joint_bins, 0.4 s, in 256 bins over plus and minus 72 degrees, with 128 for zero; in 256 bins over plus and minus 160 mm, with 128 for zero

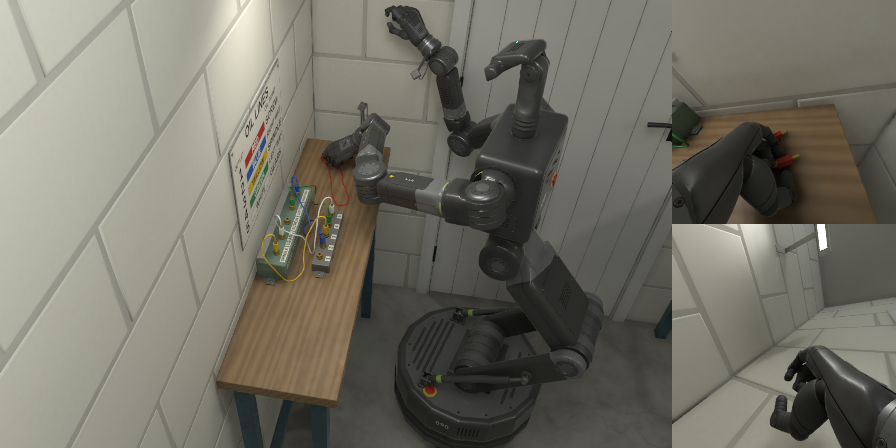R joints 42 20 2 127 3 -43 -7, 535 -300 430, 96 -27 -2, 10 30 95, 12, tips 17 28 106, 17 66 108, 6 44 74, -10 40 66, -22 40 60. L joints 79 -3 -89 67 35 -81 123, 594 -101 -3, 22 -32 -92, -77 -63 3, 11, tips 17 -29 106, 18 -65 108, 6 -43 74, -10 -40 66, -21 -39 60. Torso joints 284. Base. Camera -193 1398 1296, 34 -64 -69, -88 -47 0

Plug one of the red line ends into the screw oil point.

128 128 128 128 128 128 128 32 128 128 128 128 128 128 128 128 128 128 128 128 128 128 128 127 128 128 127 128 129 128 30 128 128 128 128 127 128 128 128 128 128 128 128 128 128 128 128 128 128 128
